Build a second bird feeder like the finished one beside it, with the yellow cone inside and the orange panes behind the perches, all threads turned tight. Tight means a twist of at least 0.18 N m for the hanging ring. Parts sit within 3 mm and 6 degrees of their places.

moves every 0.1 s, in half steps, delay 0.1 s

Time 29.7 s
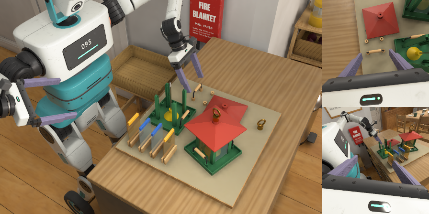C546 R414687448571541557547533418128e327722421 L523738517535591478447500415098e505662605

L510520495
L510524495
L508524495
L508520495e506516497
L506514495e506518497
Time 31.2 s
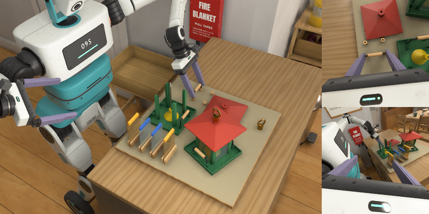C546 R414687448571541557547533418128e327722421 L527746515535591478447499415073e507666603

L500500500500500500490
L500500500500500500490
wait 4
L500494500
L500486500
L500472500
L498460500
L492446503
L482436504
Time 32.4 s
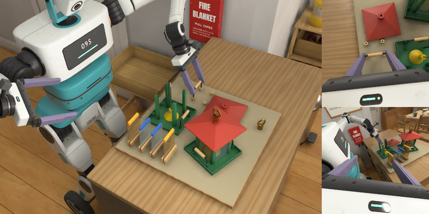C546 R414687448571541557547533418128e327722421 L526739516535591478447499415073e506664605

L468430505e489474507
L454428505e488468503
L438432498
L425442490502500502500
L417460476
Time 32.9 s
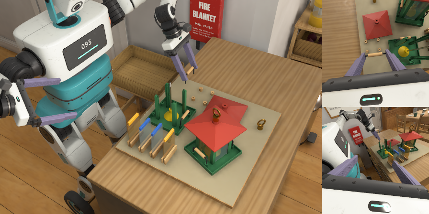C546 R414687448571541557547533418128e327722421 L516722516535591478447499415073e503658606

L414480464
L417506454e510446419
L424528447e510454402
L436548442e513472392
L450560443e513492390
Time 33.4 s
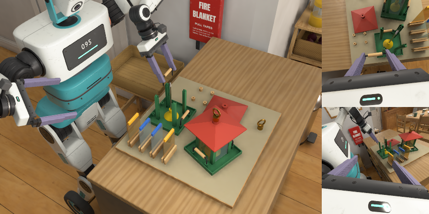C546 R414687448571541557547533418128e327722421 L494719506535591479448500415073e506644586

L467566447e512508402
L477566456e510520419
L487554469e506522443
L494538482e505518467
L499522492
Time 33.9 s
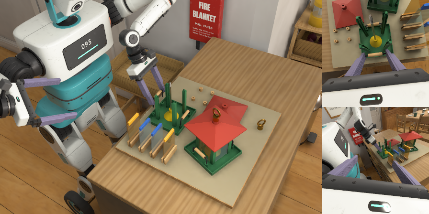C546 R414687448571541557547533418128e327722421 L485735494534591479447500415073e508646560

L500512498
hold
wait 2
L500500500
L500502500
L500506500
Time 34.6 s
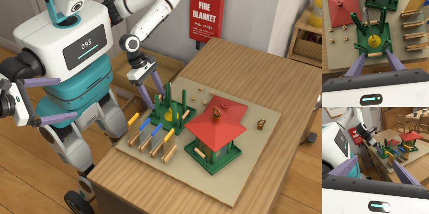C546 R414687448571541557547533418128e327722421 L485739493534591478447500415073e509648558

L500508500
L500510500
L500512500
L500514500
L500514500
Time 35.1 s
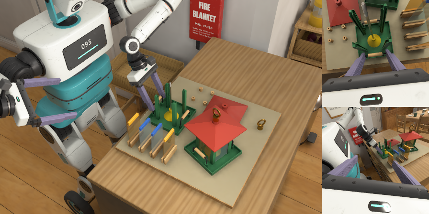C546 R414687448571541557547533418128e327722421 L485741493534591479447500415073e509650557

L500514500
L500512500
L500510500
L500508500
L500506500
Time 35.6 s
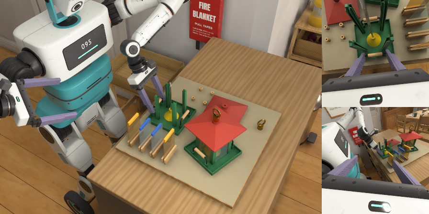C546 R414687448571541557547533418128e327722421 L485745493534591479447500415073e510652556

L500502500
hold
hold
L500502500500500500519
hold
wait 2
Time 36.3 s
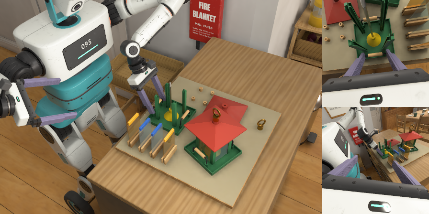C546 R414687448571541557547533418128e327722421 L485745493534591478447500415093e510652555

L498496500
L496492502
L494482505
L489470507
L485460510e487468509
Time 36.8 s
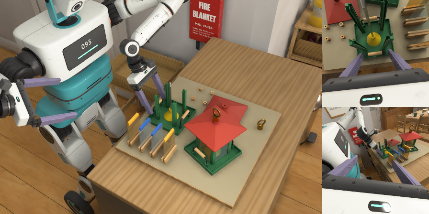C546 R414687448571541557547533418128e327722421 L484743493534591478447499415092e510651556

L481452512
L481450510500504500500
L481452508500508500500
L482456504500512500492
L484460498498520500500
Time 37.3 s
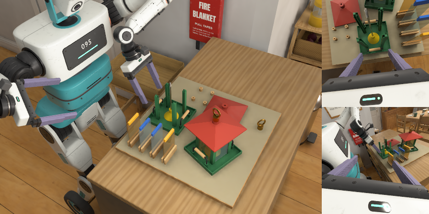C546 R414687448571541557547533418128e327722421 L479729496534591476444499417092e506642562

L485464491496528500484
L486466485496534498500
L486468481496534498477
L486472477496534500500e501502530
L489474473496536500493
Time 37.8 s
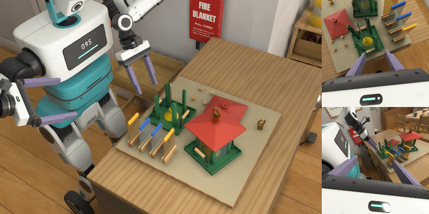C546 R414687448571541557547533418128e327722421 L474720493526590465423497436069e506642571

L491476471496536500500
L491478469496536500493
L491482467496536498500
L490486465494536499492
L492488463494534501500
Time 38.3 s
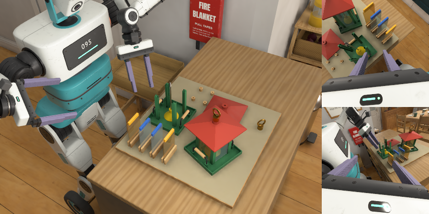C546 R414687448571541557547533418128e327722421 L472714484512588455406496466048e508646574

L494492464496534500493
L494492462496536500500e508516495
L494496462494536501493
L494498464494536499500
L494500464496536498496
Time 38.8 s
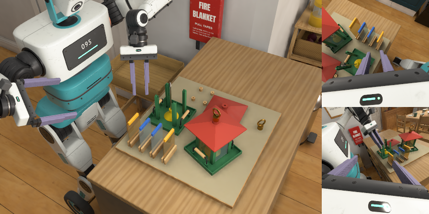C546 R414687448571541557547533418128e327722421 L470712475497587450400495496034e510650573

L492502463496536500500
L492504463496536500500
L492504465494536499500
L493506467494534499500
L491508469494534499500
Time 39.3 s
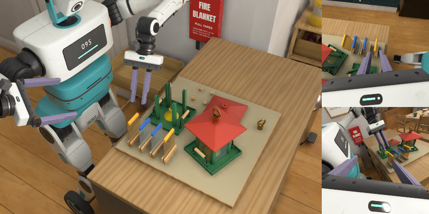C546 R414687448571541557547533418128e327722421 L468713464479584450406496533030e513659565

L489512471496530500500
L489514475498522500500
L492514481498514500500
L493514489498508500500
L497510494
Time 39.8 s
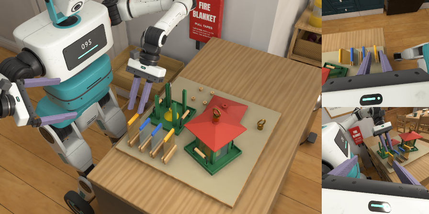C546 R414687448571541557547533418128e327722421 L466716458469583454415497552030e514664559

L500504498
hold
hold
L498502498e498492498
L498506496
